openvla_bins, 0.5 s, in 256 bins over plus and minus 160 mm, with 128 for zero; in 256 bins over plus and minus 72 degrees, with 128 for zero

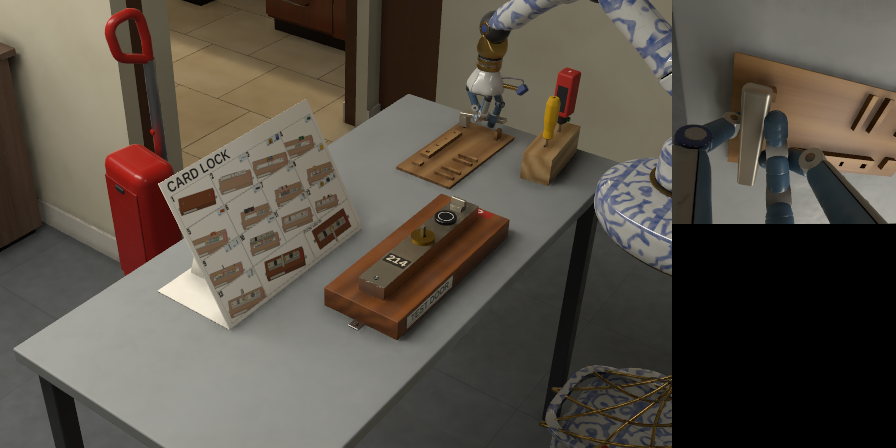R 352 -244 2323, -8 86 50, -81 24 -53, 49, tips 0 -41 148, -21 -8 129, 26 -22 120. Base. Camera 1151, 0 -83 -56

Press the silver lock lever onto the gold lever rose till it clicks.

128 135 130 136 127 131 62 128 128 128 129 128 128 127 127 128 128 128 128
